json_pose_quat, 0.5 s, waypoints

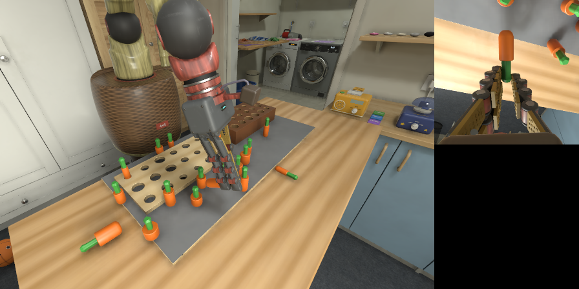R 737 -129 139, 29 9 -95, -36 93 -2, 14. Camera 933 -354 419, -61 57 -55, 69 72 -2
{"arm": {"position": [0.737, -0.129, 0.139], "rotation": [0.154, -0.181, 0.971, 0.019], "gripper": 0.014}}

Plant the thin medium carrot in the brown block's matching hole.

{"arm": {"position": [0.625, 0.039, 0.156], "rotation": [0.342, -0.324, 0.874, 0.120], "gripper": 0.000}}
